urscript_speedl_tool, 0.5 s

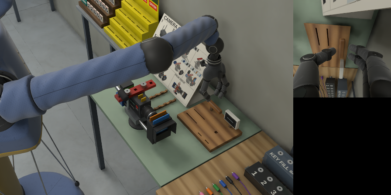R 297 1225 1261, 8 99 -12, 84 0 54, 36, tips 0 -30 177, 15 28 178, -15 29 179. Base. Camera 1342, -1 70 71, 100 1 0

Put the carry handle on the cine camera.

speedl(in_tool([0.007, -0.001, 0.057, -0.01, 0.00, 0.01]), a=5)
rq_move(195)
set_thumb([0.000, 0.000, 0.000])
set_index([0.000, 0.000, 0.000])
set_middle([0.000, 0.000, 0.000])
set_base([0.000, 0.000, 0.000])
